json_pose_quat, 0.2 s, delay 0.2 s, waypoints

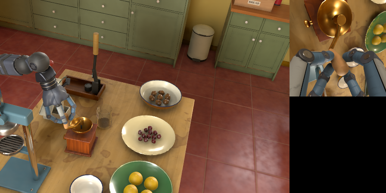R 304 -295 212, 26 -25 -93, -2 -97 26, 21, tips 0 -20 145, 20 4 145, -3 17 144, -17 -2 145. Base. Camera 174 -1193 1079, 36 69 -63, 92 -37 11
{"arm": {"position": [0.304, -0.295, 0.212], "rotation": [0.130, 0.983, 0.005, 0.132], "gripper": 0.021, "thumb": [0.000, -0.020, 0.145], "index": [0.020, 0.004, 0.145], "middle": [-0.003, 0.017, 0.144], "ring": [-0.017, -0.002, 0.145]}, "base": [0.000, 0.000, 0.000]}

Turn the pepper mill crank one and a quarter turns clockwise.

{"arm": {"position": [0.302, -0.291, 0.212], "rotation": [0.129, 0.983, 0.007, 0.131], "gripper": 0.006, "thumb": [0.000, -0.018, 0.144], "index": [0.013, -0.003, 0.141], "middle": [0.003, 0.013, 0.142], "ring": [-0.016, 0.001, 0.143]}}
